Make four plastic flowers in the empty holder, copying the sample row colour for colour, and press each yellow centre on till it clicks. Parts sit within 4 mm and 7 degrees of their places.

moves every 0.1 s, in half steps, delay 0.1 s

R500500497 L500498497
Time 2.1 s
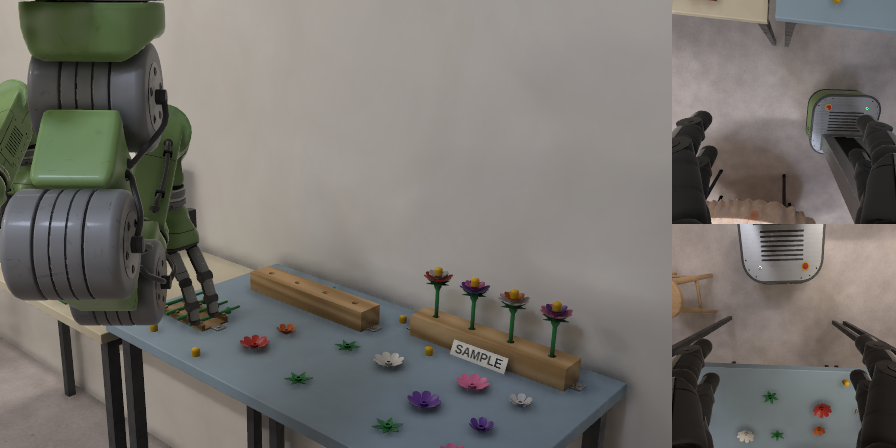C517 R438612523500600500422500562126t518426647i518574647m482574647r482426647e440577451 L359612593500600500578500438126t518574647i518426647m482426647r482574647e362575521

R500494497 L500492497
R500478497e500480500 L500478497e500482500
R500462497e500464500 L500462497e500466500
R500452497e500454500 L500452497e500454500
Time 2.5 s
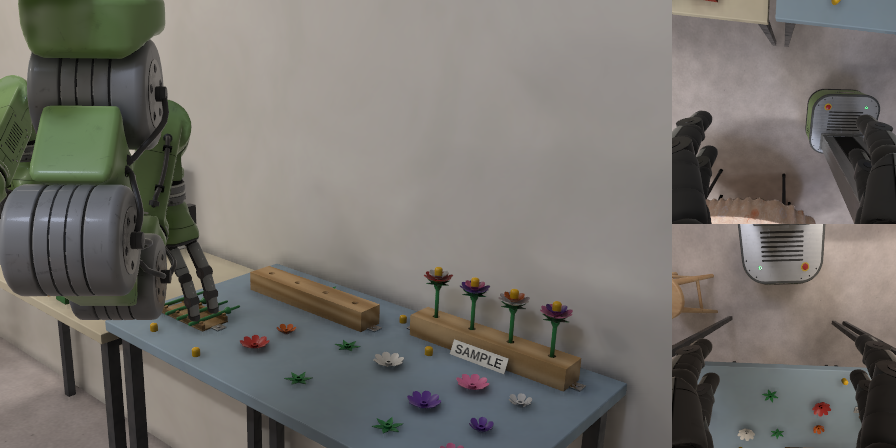C517 R438609523500600500422500562126t518426647i518574647m482574647r482426647e440575451 L359609593500600500578500438126t518574647i518426647m482426647r482574647e362573521

R500454497e500454500 L500454497e500454500
R500462497e500462500 L500462497e500460500
R500480497e500478500 L500478497e500476497
hold
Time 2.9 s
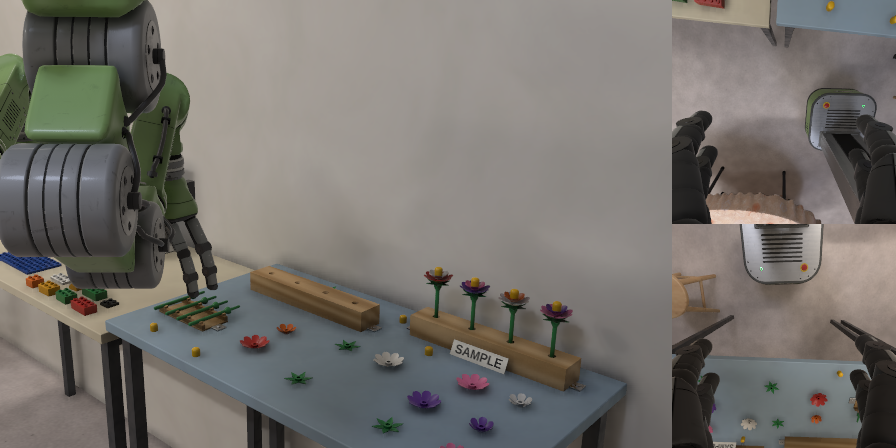C517 R438600523500600500422500562126t518426647i518574647m482574647r482426647e440566451 L359600593500600500578500438126t518574647i518426647m482426647r482574647e362564521

hold
hold
B503501500
B511503500
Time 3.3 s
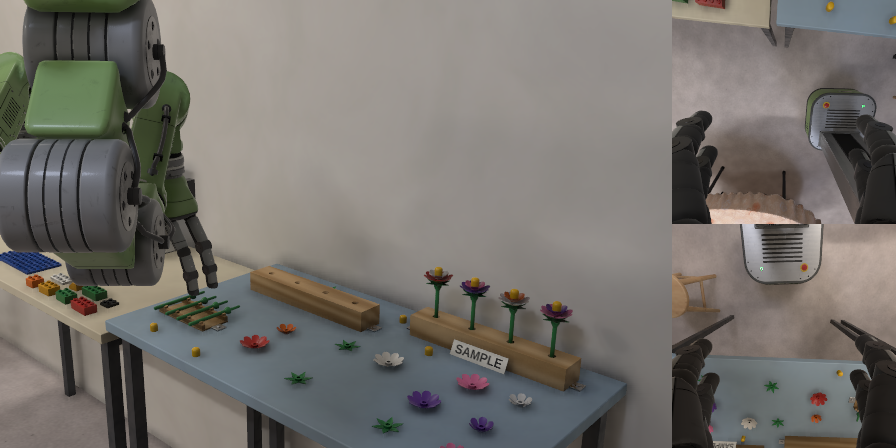C517 R438600523500600500422500562126t518426647i518574647m482574647r482426647e440565451 L359600593500600500578500438126t518574647i518426647m482426647r482574647e362563520

B521505500
B531508500
B539510500
B546512500
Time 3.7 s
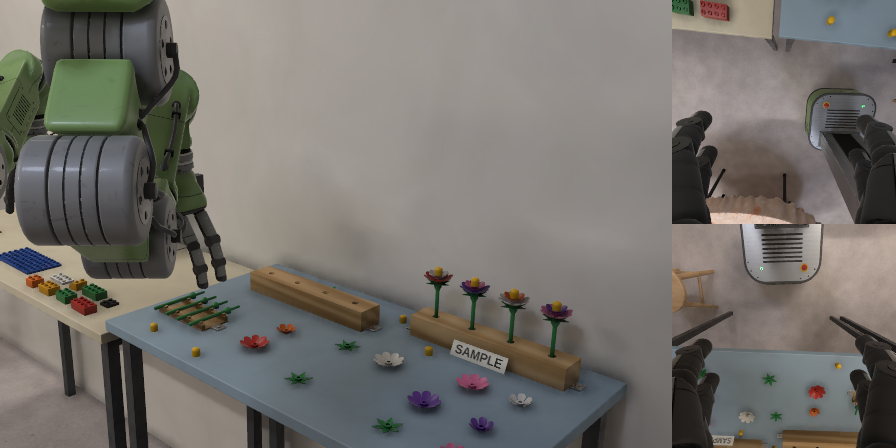C517 R441600531500600500422500562126t518426647i518574647m482574647r482426647e443565458 L363599601500600500578500438126t518574647i518426647m482426647r482574647e366563528

B552513500
B556515500
B558515500
B559515500
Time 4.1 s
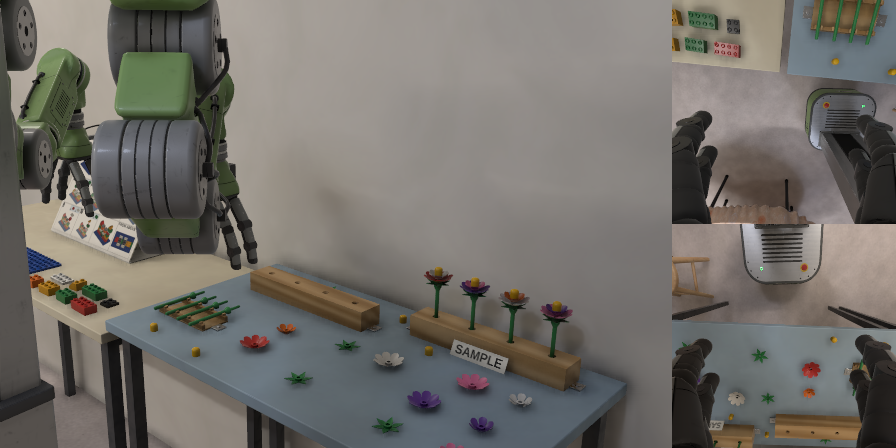C517 R451600553500600500422500562126t518426647i518574647m482574647r482426647e452565478 L373600623500600500578500438126t518574647i518426647m482426647r482574647e374563547

B558515500
B555515500
B550513500
B543511500
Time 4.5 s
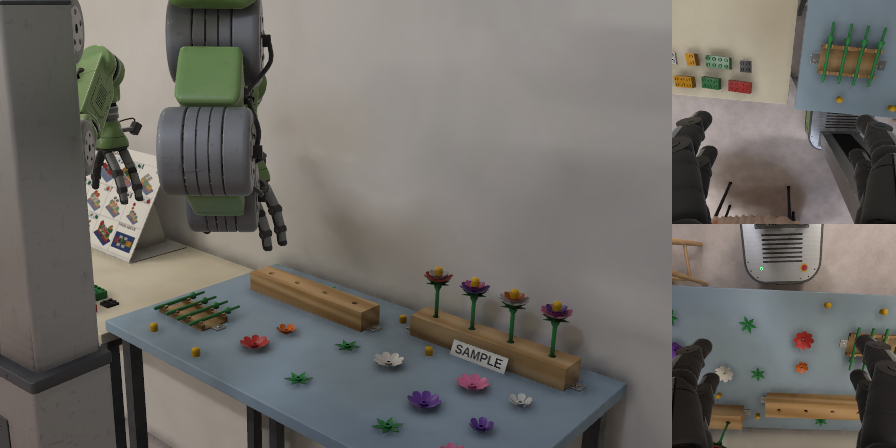C517 R462600579500600499422500562126t518426647i518574647m482574647r482426647e464565506 L384600648500600499578500438126t518574647i518426647m482426647r482574647e386563575

B536509500
B527507500
B518504500
hold
